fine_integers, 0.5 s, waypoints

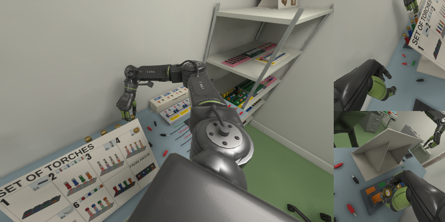R 452 -355 151, -2 0 -100, -13 99 0, 21, tips 15 28 124, 24 65 125, 6 64 125, -10 42 58, -22 41 52. L 557 194 231, 0 0 -100, -50 87 0, 13, tips 15 -27 124, 15 -66 125, 7 -44 74, -10 -40 66, -21 -39 60. Base. Head -59 44. Camera 67 -71 623, 37 -62 -70, -86 -51 0
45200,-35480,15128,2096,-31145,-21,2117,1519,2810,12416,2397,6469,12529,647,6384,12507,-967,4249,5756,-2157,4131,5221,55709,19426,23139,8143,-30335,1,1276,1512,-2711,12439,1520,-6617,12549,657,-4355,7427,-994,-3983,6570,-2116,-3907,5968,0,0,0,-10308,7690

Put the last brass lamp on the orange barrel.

46277,-34743,14058,1486,-31277,-17,656,1620,3752,12217,2306,5940,12392,647,5977,12401,-1017,4314,5636,-2136,4154,5160,55645,19415,23183,8145,-30332,24,1248,1555,-2727,12438,1469,-6574,12534,653,-4370,7435,-998,-3991,6567,-2091,-3898,5973,2,-1,2,-10290,7689
